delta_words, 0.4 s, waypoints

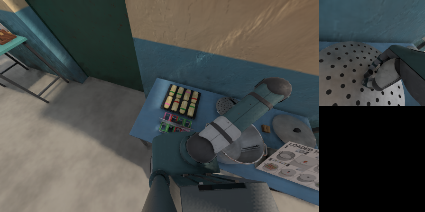R 650 836 441, -7 98 19, 94 0 35, 15, tips 15 26 124, 15 68 125, 6 43 74. Base. Head -2 61. Camera 895, 0 88 48, 100 0 0

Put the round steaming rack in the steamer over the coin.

R right 0 tipaway 0 close 7t500505500i500495500m500500500 B500500500
